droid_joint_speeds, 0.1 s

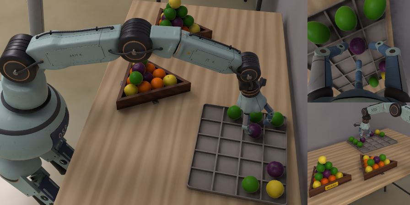R joints -9 62 40 -1 56 60, 724 123 73, 24 4 -97, 62 -78 12, 57, tips 0 -36 146, 32 18 147, -32 19 147. Torso joints 263. Base. Camera 614 -895 1113, -17 69 -70, 97 24 0

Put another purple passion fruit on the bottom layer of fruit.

[0.00, 0.17, -0.13, 0.00, -0.05, 0.00, 0.60, 0.000, 0.000, 0.000, 0.000, 0.000, 0.000, 0.000, 0.000, 0.000, 0.000, 0.000, 0.000, 0.00]
